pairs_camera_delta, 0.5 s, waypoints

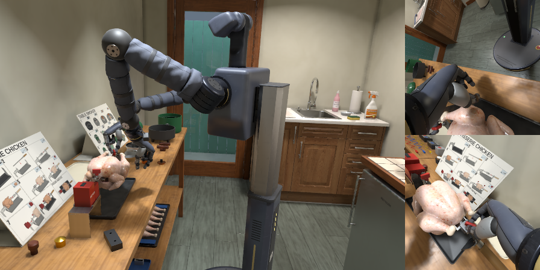R -406 71 1312, 7 100 3, -92 8 -39, 0, tips 15 38 124, 16 56 125, 7 45 63, -10 43 56, -22 42 51. L -259 133 1224, -30 92 24, -68 -3 -73, 11, tips 15 -28 125, 15 -65 126, 6 -44 74, -10 -40 66, -21 -39 60. Base. Camera 613, 4 -96 -27

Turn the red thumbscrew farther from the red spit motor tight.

R: position x=-2 y=-1 z=-1 rotation rx=+0.0 ry=+0.0 rz=+0.1 thumb thumb_x=+1 thumb_y=+12 thumb_z=-4 index index_x=+2 index_y=-12 index_z=-4 middle middle_x=+0 middle_y=+0 middle_z=+0 ring ring_x=+0 ring_y=+0 ring_z=+0 little little_x=+0 little_y=+0 little_z=+0 | L: position x=-24 y=+12 z=+2 rotation rx=-0.5 ry=+0.3 rz=+0.6 grip=+1 thumb thumb_x=+0 thumb_y=+0 thumb_z=+0 index index_x=+0 index_y=+0 index_z=+0 middle middle_x=+0 middle_y=+0 middle_z=-1 ring ring_x=+0 ring_y=+0 ring_z=-1 little little_x=+0 little_y=+0 little_z=+0 | base forward=+0 left=+0 turn_left=+0.0
